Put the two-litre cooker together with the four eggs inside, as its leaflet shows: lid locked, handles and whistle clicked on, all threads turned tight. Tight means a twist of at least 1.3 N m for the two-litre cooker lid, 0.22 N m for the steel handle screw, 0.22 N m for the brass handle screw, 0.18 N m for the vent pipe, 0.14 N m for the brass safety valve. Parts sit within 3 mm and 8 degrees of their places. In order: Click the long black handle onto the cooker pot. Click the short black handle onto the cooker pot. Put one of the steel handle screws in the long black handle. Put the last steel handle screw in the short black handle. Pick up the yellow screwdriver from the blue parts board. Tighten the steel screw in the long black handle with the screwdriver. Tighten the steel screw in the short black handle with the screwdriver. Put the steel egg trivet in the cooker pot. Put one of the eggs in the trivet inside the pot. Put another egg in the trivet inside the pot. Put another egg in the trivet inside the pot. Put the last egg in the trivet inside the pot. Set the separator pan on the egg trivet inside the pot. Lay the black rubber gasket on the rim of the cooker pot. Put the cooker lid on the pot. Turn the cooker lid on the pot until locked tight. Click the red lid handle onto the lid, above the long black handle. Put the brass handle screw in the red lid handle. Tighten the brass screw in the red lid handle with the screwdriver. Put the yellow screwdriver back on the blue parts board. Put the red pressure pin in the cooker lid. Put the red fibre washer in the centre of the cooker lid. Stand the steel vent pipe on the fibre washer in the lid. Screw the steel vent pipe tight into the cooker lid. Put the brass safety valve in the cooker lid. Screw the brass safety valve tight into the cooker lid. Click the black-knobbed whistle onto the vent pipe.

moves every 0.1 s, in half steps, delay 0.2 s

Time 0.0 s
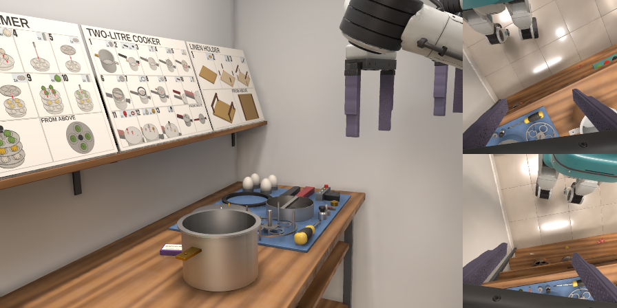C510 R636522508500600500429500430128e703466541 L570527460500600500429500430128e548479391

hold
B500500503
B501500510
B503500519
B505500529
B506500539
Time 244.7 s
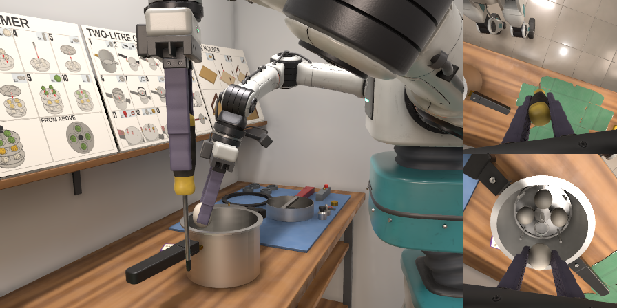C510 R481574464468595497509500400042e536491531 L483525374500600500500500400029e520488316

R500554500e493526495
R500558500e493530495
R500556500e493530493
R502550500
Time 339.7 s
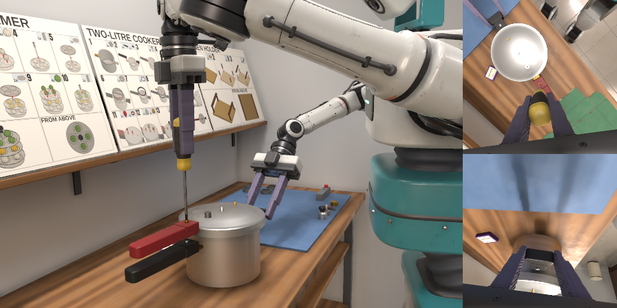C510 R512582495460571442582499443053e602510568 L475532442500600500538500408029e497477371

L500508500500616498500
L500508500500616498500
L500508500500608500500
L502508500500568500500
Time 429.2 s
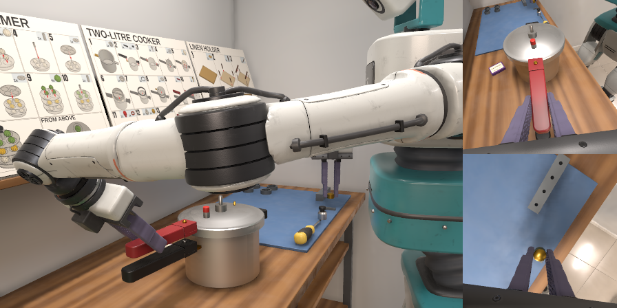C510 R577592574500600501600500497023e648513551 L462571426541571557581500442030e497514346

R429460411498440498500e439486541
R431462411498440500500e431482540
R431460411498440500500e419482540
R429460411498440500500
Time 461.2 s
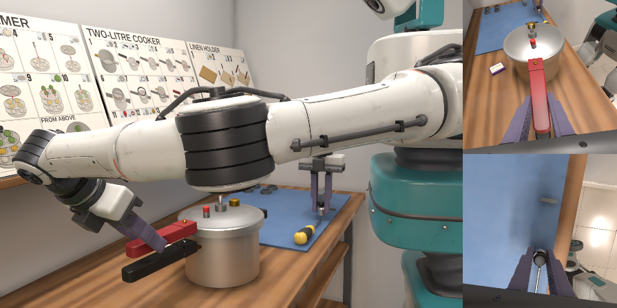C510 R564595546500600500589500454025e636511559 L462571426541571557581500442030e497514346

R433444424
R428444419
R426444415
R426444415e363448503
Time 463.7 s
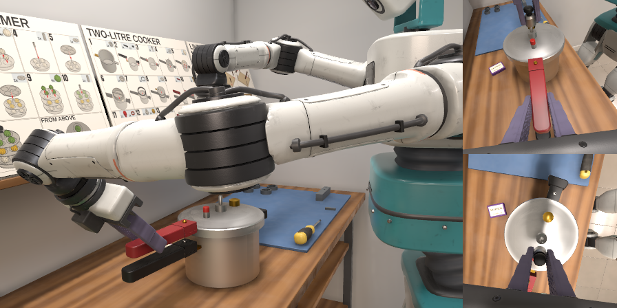C510 R489555461500600500589500454025e533482522 L462571426541571557581500442030e497514346

R511504519500498500500
R513508518
R508510515
R505508507
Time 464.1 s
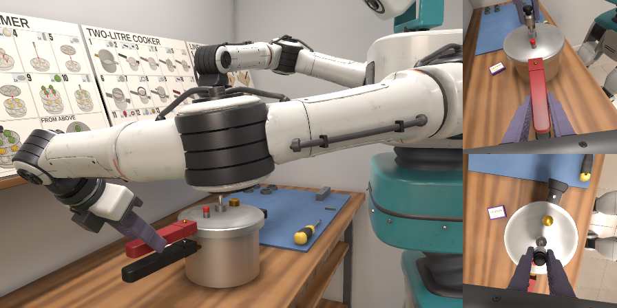C510 R490555464500600500589500454025e534482524 L462571426541571557581500441030e497514346

R503504504
hold
hold
hold
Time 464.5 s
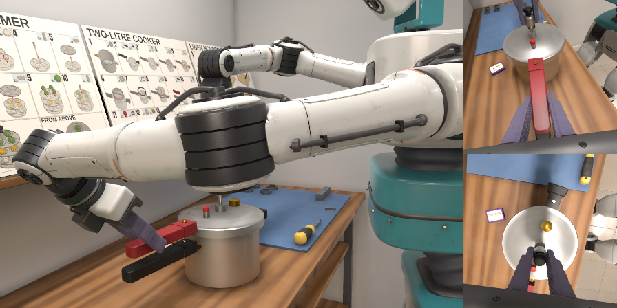C510 R491557466500600500589500455025e535483526 L462571426541571557581500442030e497514346

R500502500
R500504498
R500510498
R502514498
R502518500
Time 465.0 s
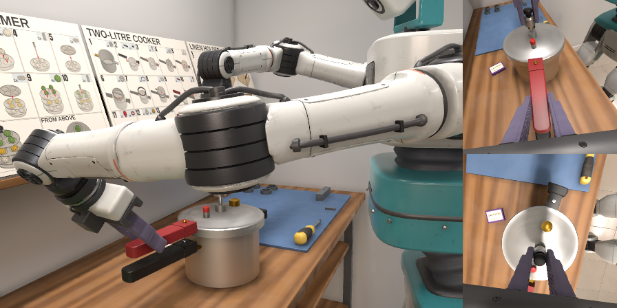C510 R491558466500600500589500455025e535483526 L462571426541571557581500441030e497514346

R500520500
R500518500
R500516500
R500516500
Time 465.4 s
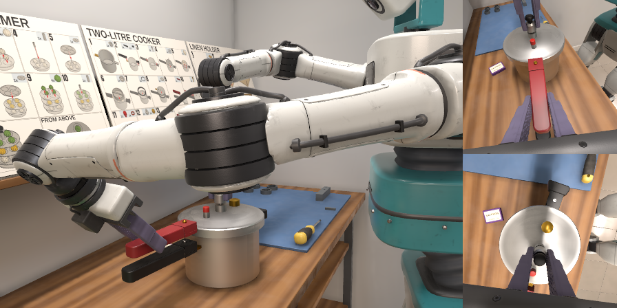C510 R491562466500600500589500455025e535485526 L462571426541571557581500441030e497514346

R500520500
R500522500
R500522498
hold
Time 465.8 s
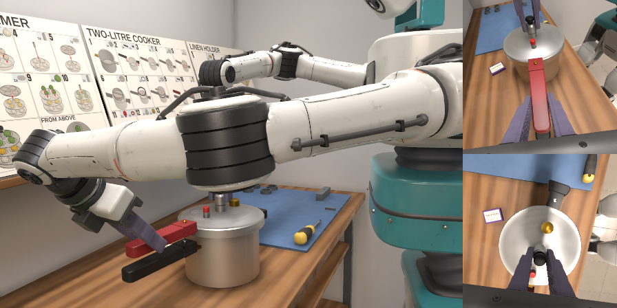C510 R491563466500600500589500455025e534486527 L462571426541571557581500442030e497514347

hold
R500520500
R500516498
R500508498
R500502498e502494500
R500498498
R500494498
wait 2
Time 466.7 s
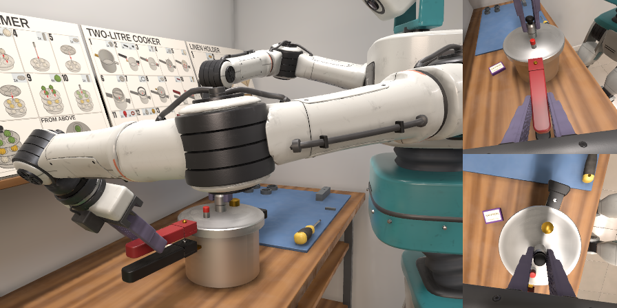C510 R491563466500600500589500455025e535485526 L462571426541571557581500442030e497514346

hold
R500496498
R500498498
R500500498500502500519
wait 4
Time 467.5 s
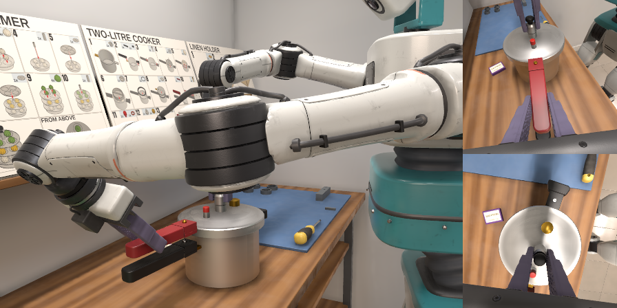C510 R491563466500600500589500454025e535485526 L462571426541571557581500441030e497514346

hold
hold
hold
L502498500500500500530
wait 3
L500500500
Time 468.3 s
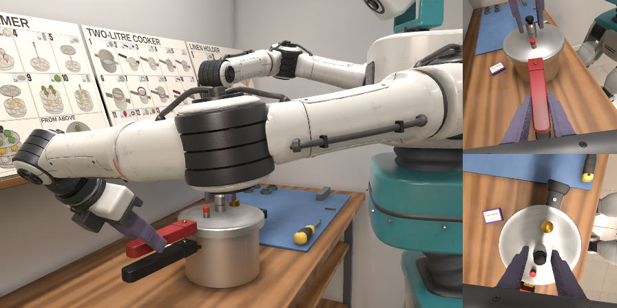C510 R491563466500600500589500454044e534485526 L462571426541571557581500442030e497514346

hold
L497498496
L495492491
R500494500 L488480484
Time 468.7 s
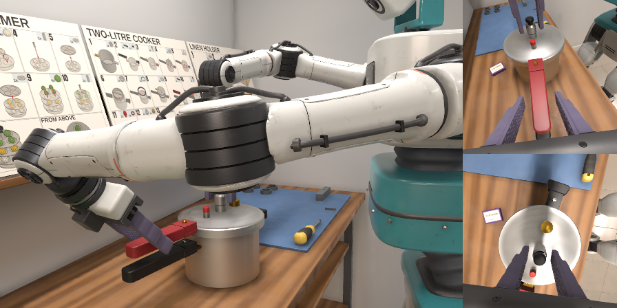C510 R491563466500600500589500454044e534485526 L462571426541571557581500441060e497514346

R500482500 L482470474
R500464502 L478460469
R503446504 L475452465
R512438512 L475446465
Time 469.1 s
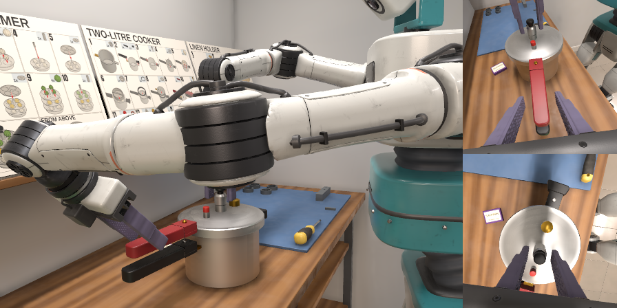C510 R491561466500600500589500454044e535485526 L460567422541571557581500442060e497513346

R524442529e528468526 L477442467
R539452547e541472545 L478440471
R553462565e553484561 L482442474
R559472573e560492566 L487452482
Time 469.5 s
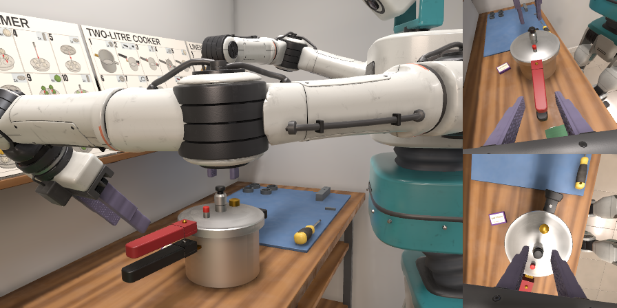C510 R494549469500600500589500454044e539479529 L454555414541571557581500442060e496508347

R556476569e561496562 L490466489
R546482556e551500547 L495482493
R533488538e537502531
R519492522e520500515 L500500498
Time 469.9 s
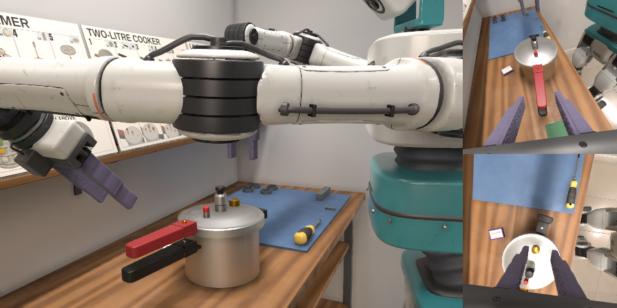C510 R506542483499600500589501454044e551476543 L451545410541571557581500442060e495503350

hold
hold
R500502500
hold
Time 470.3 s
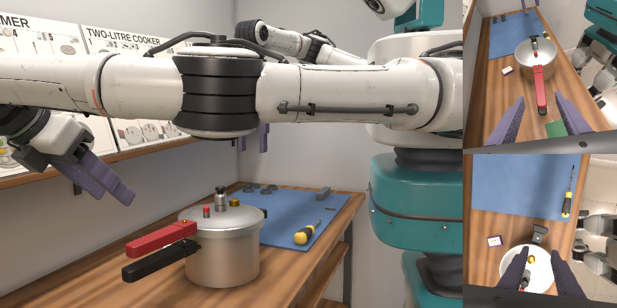C510 R510540489500600500589500454044e557477548 L451544410541571557581500441060e495502350

hold
hold
hold
hold
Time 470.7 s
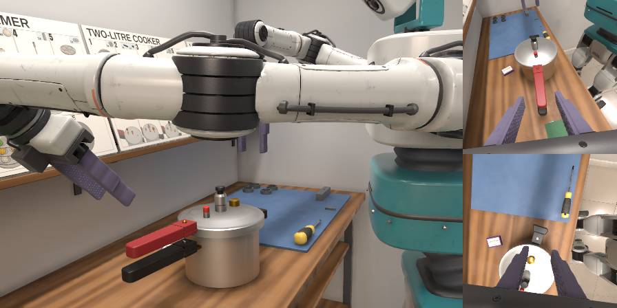C510 R511540489500600500589500454044e557477548 L451544410541571557581500441060e495502350

hold
hold
hold
hold
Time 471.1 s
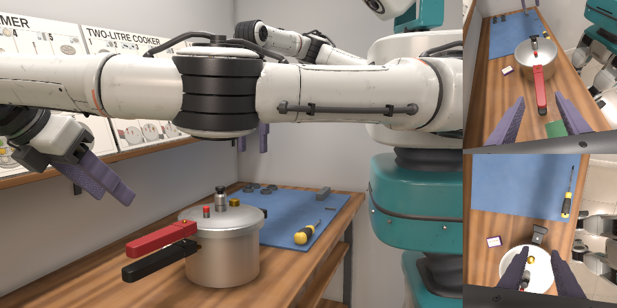C510 R510540489500600500589500454044e557477548 L451544410541571557581500441060e495502350

done
